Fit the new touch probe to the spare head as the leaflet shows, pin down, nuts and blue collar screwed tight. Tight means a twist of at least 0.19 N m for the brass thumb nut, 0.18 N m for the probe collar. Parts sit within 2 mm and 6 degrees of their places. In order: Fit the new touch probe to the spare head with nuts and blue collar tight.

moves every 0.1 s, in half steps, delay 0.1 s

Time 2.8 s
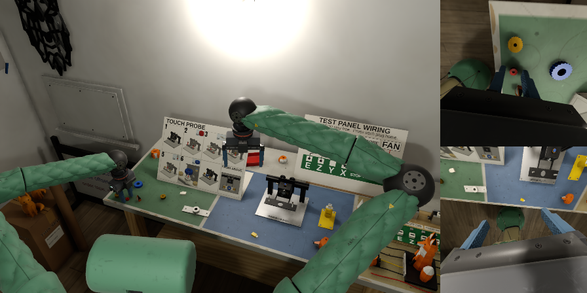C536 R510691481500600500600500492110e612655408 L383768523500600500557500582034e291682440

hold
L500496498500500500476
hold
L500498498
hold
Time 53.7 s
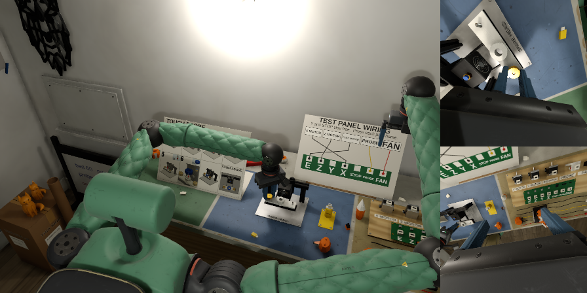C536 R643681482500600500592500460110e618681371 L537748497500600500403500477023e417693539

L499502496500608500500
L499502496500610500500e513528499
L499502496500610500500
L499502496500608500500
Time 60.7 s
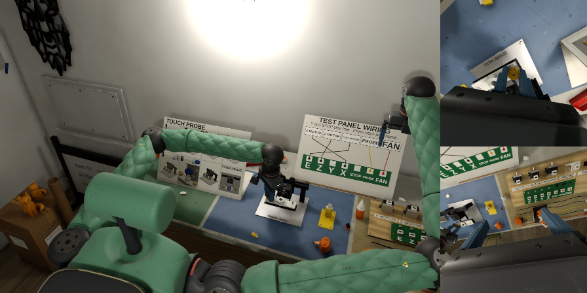C536 R643681482500600500592500460110e618681371 L537749496500600500479500598023e419703541

L497498497500520500500
L497498499500460500500
L497498499500414500500e509494496
L497496499500392500500
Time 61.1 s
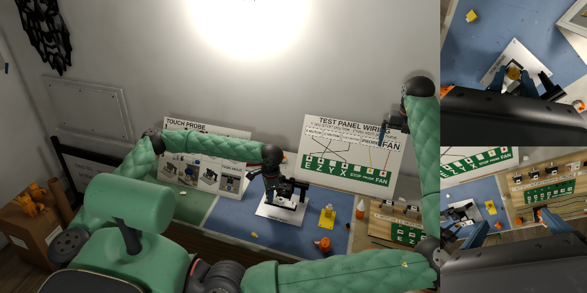C536 R643681482500600500592500460110e618681371 L537748496500600500485500599033e419703541

L497496499500388500500e507486495
L497498499500390500500
L497496499500388500500e507486495
L497496499500388500500
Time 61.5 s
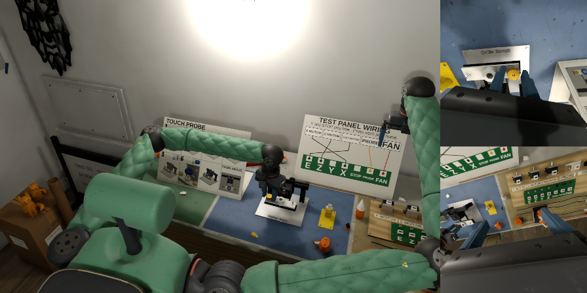C536 R643681482500600500592500460110e618681371 L537749496500600500418500558033e418699540

L497496499500390500500e506480493
L497498499500388500500
L497496499500390500500
L497496499500390500500e509484495
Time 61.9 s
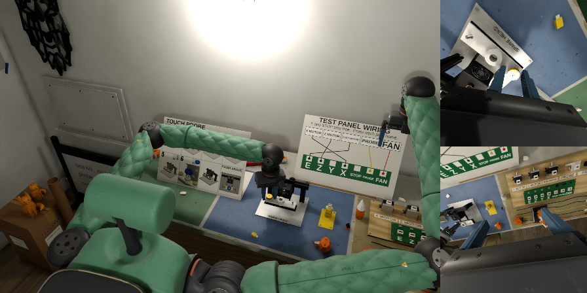C536 R643681482500600500592500460110e618681371 L537749496500600500402500478033e418694539

L497496499500390500500
L497496497500388500500e510478492
L497498497500390500500
L497496499500390500500e509476490
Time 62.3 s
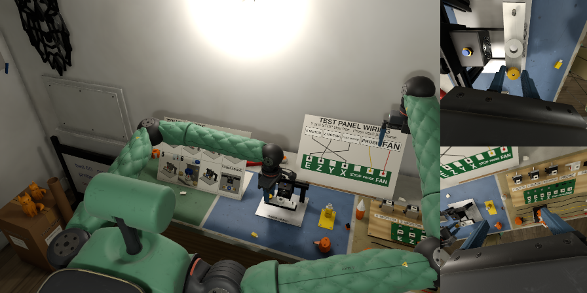C536 R643681482500600500592500460110e618681371 L537749496500600500459500409033e417687538

L497496499500390500500
L497496499502388499500e510472488
L497498499500388500500
L499496498500388500500e512472487
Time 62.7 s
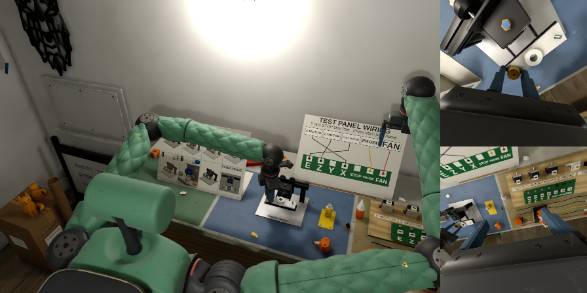C536 R643681482500600500592500460110e618681371 L537749496500600500539500408033e417680536

L497496499500388500500
L497494499500388500500e511466483
L497498499500388500500
L497496499502390499500e513468482
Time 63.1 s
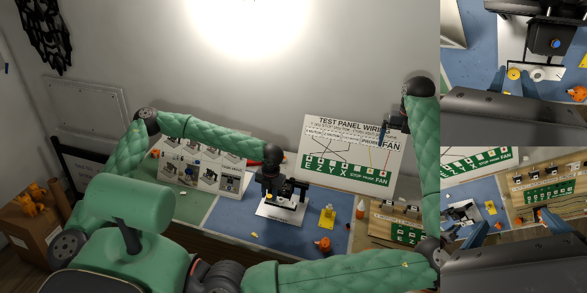C536 R643681482500600500592500460110e618681371 L537748496500600500594500467033e417671533

L497496499501390497500e514464480
L497496499499388498500
L497496497500398500484e516470479
L497496499500438500500
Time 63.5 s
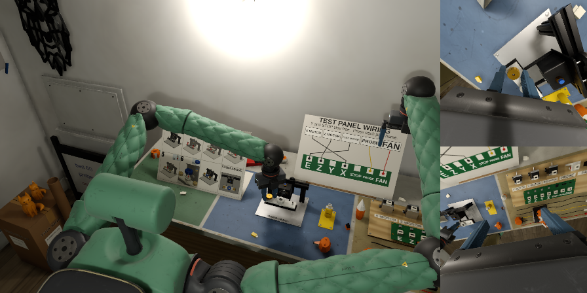C536 R643681482500600500592500460110e618681371 L537749496500600500593500538033e417664530

hold
hold
hold
hold
